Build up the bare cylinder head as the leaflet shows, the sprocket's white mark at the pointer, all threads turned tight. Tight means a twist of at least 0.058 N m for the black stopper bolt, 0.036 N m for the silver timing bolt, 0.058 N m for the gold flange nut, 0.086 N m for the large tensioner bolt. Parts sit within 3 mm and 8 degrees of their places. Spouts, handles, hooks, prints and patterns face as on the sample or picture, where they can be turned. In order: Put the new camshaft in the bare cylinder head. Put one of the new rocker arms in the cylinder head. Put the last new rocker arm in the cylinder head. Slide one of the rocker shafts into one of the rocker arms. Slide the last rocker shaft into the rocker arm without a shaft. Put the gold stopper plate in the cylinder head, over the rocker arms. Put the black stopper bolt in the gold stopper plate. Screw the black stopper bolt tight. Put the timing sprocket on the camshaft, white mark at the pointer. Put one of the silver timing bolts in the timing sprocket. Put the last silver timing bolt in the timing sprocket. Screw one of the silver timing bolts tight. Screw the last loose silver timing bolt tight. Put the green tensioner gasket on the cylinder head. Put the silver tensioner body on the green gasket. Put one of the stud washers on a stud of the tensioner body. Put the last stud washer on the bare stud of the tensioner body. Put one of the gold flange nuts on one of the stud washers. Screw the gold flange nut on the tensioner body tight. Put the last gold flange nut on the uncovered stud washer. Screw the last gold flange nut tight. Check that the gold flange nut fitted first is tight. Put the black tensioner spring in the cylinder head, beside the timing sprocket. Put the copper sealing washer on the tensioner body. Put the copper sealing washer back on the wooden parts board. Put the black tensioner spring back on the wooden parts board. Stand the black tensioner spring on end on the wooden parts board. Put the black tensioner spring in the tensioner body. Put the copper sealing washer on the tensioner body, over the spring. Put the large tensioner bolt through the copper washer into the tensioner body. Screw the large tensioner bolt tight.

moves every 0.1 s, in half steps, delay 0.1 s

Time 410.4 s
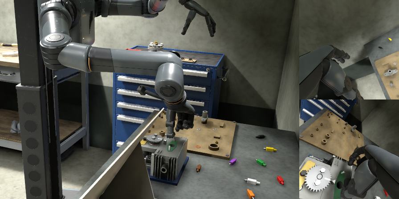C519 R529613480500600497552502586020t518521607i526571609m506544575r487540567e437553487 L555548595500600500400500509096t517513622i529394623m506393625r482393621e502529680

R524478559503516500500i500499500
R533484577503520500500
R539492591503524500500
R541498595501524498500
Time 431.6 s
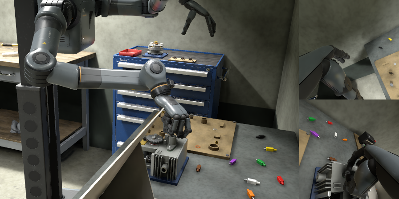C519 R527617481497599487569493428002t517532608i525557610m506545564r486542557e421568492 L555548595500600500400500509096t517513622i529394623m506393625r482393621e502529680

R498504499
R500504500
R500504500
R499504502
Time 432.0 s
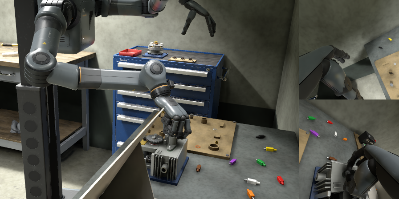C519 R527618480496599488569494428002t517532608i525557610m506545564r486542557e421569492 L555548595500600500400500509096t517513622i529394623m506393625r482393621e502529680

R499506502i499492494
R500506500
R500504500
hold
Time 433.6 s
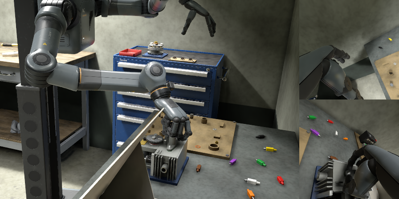C519 R527619480496599487569494428008t517528608i525561609m506545564r487542557e421569492 L555548595500600500400500509096t517513622i529394623m506393625r482393621e502529680

Rm500499511r500499506
R500498500m500499510r500499505
R500492500m500500509e501492496
R498486499m500501506r500500502e500488493
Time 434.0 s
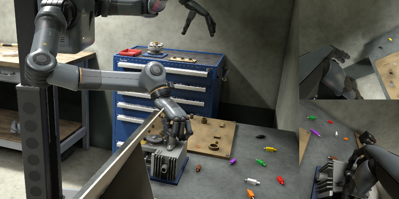C519 R527619481496599487569493428009t517528608i525564609m506544574r487540565e421569492 L555548596500600500400500509096t517513622i529394623m506393625r482393621e502529680

R498478499m500501502
R500476500m500500497
R502482501m500499496
hold
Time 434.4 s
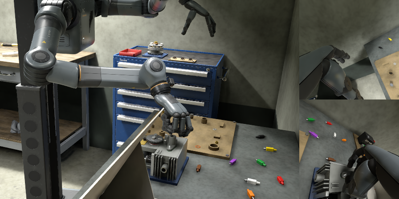C519 R527615480496599487569493428009t517528608i525564609m506544578r487540566e421567491 L555548595500600500400500509096t517513622i529394623m506393625r482393621e502529680

hold
Rm500500499
hold
R502494504
R506486512500496500500
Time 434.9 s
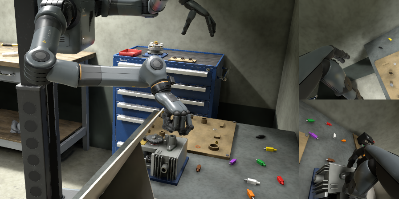C519 R527614480496599488569494428009t517528608i525564609m506544575r487540566e422567491 L555548595500600500400500509096t517513622i529394623m506393625r482393621e502529680

R519478528501490498500t500501500
R531476546503486500500
R543484564504482501500
R552494576504480501500
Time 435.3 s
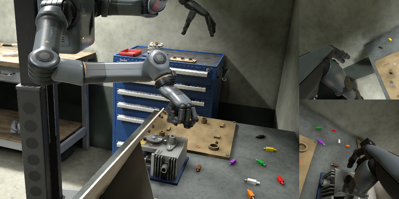C519 R532610488498599489574494433008t517529608i525564609m506544575r487540566e425567491 L555548595500600500400500509096t517513622i529394623m506393625r482393621e502529680

R556500581504478498500
R554502582504478498500
R553504581504478501500e553510523
R553506581504478501500e554508524
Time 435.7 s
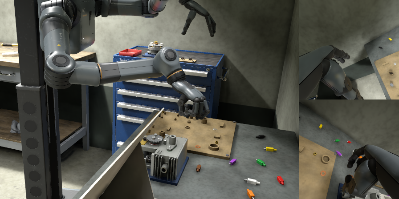C519 R544610505499600491584496446008t517529608i525564609m506544575r487540567e435570495 L555548595500600500400500509096t517513622i529394623m506393625r482393621e502529680

R556508581504478498500e554510528
R556512581506478499500
R554516580506478499500
R554520580504478501500
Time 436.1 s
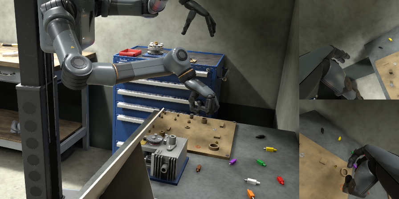C519 R556612523500600494592498460008t517529608i525564609m506544575r487540567e447572501 L555548595500600500400500509096t517513622i529394623m506393625r482393621e502529680

R552526576504478501500
R552532576506478499500
R546544570504478498500
R542552562503478500500
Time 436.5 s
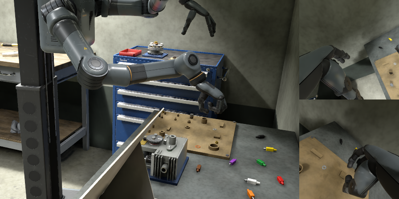C519 R568618539500600498597499476008t517529608i525564609m506544575r487540567e458574511 L555548596500600500400500509096t517513622i529394623m506393625r482393621e502529680

R531562546503482500500
R521564532504484501500
R511550515503490500500
R504530505501494498500
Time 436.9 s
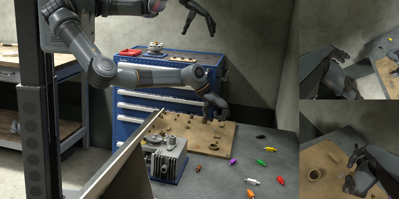C519 R574631549499600500599501489008t517529608i525564609m506544575r487540567e465576519 L555548596500600500400500509096t517513622i529394623m506393625r482393621e502529680

R500514500
R498506499
hold
hold
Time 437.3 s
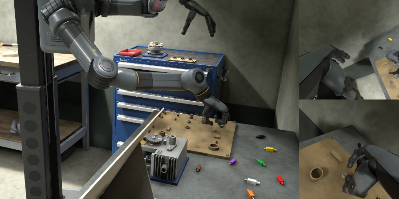C519 R574634549500600500600500490008t517529608i525564609m506544575r487540567e465577521 L555548595500600500400500509096t517513622i529394623m506393625r482393621e502529680

R500504500
R498508499e502496497
R498516499
R500520497500502500500
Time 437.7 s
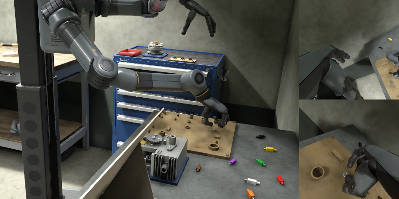C519 R574635549500600500600500490008t517529608i525564609m506544575r487540567e465577521 L555548595500600500400500509096t517513622i529394623m506393625r482393621e502529680

R498520499
R500512500
R500506503
R499502502
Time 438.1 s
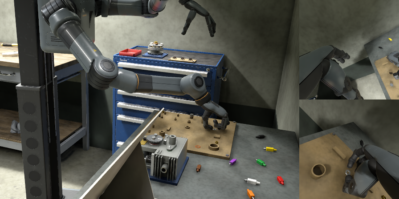C519 R574639549500600500599500490008t517529607i525564609m506544575r487540567e465578522 L555548595500600500400500509096t517513622i529394623m506393625r482393621e502529680

hold
Rt500501500i500497500
Rt500503500i499495500
hold
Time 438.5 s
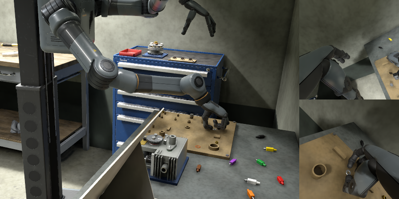C519 R574639549500600500599500490006t517530607i525562609m506544575r487540567e465578522 L555548595500600500400500509096t517513622i529394623m506393625r482393621e502529680

Rt500503500i499495500
Rt500502500i499495500
Rt500502500i499495500
Rt500500499i500499499
Rt501503498i500497497m500500497r500500498
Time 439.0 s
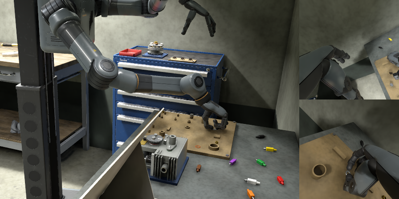C519 R574638549500600500599500490002t517532608i525557610m506544575r487540567e465578522 L555548596500600500400500509096t517513622i529394623m506393625r482393621e502529680

Rt501507497i499494496r500500497
Rm500500497r500500497
Rt501508497i499492496m500500497r500500497
R500498500m500500497r500500497
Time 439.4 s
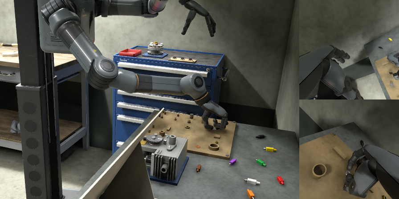C519 R574639549500600500599500490002t517532607i525557609m506544572r487540564e465578522 L555548596500600500400500509096t517513622i529394623m506393625r482393621e502529680

R500496500m500500497r500500497
R500488500m500500497r500500497
R500480500
R500478500m500500497r500501497
